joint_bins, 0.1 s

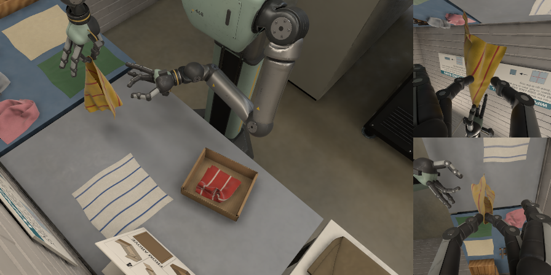R joints 140 31 -123 105 -76 39 164, 503 -189 404, 0 0 -100, 99 -13 0, 0, tips 0 -6 145, 23 78 145, 0 10 148, -23 87 141. L joints 26 17 -102 120 74 -27 -92, 418 -118 219, 86 -50 -7, 50 86 1, 30, tips 0 25 145, 23 -101 131, 0 -23 147, -23 -102 129. Torso joints 790. Base. Camera 903 499 1202, -44 -26 -86, -62 78 8

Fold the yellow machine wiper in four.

128 128 128 128 128 128 128 0 128 128 128 128 128 128 128 128 128 128 128 128 128 128 128 128 128 128 128 61 128 128 128 128 128 128 128 128 128 128 128 128 128 128 128 128
